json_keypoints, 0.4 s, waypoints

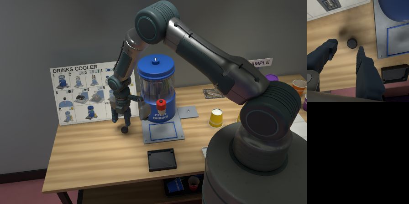R 541 316 72, 0 0 -100, -69 -73 0, 54. Base. Camera -355 441 936, 74 -22 -64, -33 -94 -6
{"arm": {"points": [540.6, 316.0, 192.0, 566.1, 342.9, 72.1, 515.5, 289.3, 72.0]}, "base": [0.0, 0.0, 0.000]}

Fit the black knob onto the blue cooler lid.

{"arm": {"points": [543.5, 317.0, 134.6, 568.8, 345.3, 14.9, 518.8, 291.2, 14.3]}, "base": [0.1, 0.0, 0.000]}
